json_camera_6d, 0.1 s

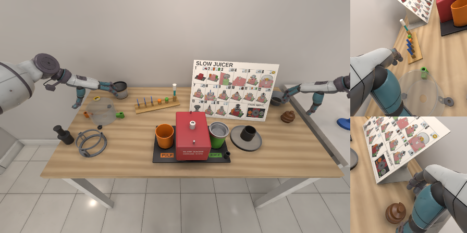R 626 -55 771, -2 67 74, -64 -57 51, 95, tips 21 0 153, 34 115 155, 9 116 155. L -402 -75 778, 0 67 74, -87 37 -33, 119, tips 21 42 132, 30 -157 133, 6 -158 134. Base. Head 0 48. Camera 642, 0 -67 -74
{"right": {"position": [0.626, -0.055, 0.771], "rotation": [-0.766, 0.468, -0.441, -0.643, -0.574, 0.507], "gripper": 0.095, "thumb": [0.021, 0.000, 0.153], "index": [0.034, 0.115, 0.155], "middle": [0.009, 0.116, 0.155]}, "left": {"position": [-0.402, -0.075, 0.778], "rotation": [0.495, 0.642, -0.585, -0.869, 0.368, -0.332], "gripper": 0.119, "thumb": [0.021, 0.042, 0.132], "index": [0.030, -0.157, 0.133], "middle": [0.006, -0.158, 0.134]}, "base": [0.000, 0.000, 0.000], "head": [-0.001, 0.837]}

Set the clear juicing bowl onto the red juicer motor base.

{"right": {"position": [0.626, -0.055, 0.772], "rotation": [-0.766, 0.468, -0.441, -0.643, -0.574, 0.507], "gripper": 0.095, "thumb": [0.021, 0.000, 0.153], "index": [0.034, 0.115, 0.155], "middle": [0.009, 0.116, 0.155]}, "left": {"position": [-0.404, -0.064, 0.792], "rotation": [0.496, 0.642, -0.585, -0.868, 0.368, -0.332], "gripper": 0.119, "thumb": [0.021, 0.038, 0.136], "index": [0.030, -0.151, 0.138], "middle": [0.006, -0.153, 0.139]}, "base": [0.000, 0.000, 0.000], "head": [0.000, 0.836]}
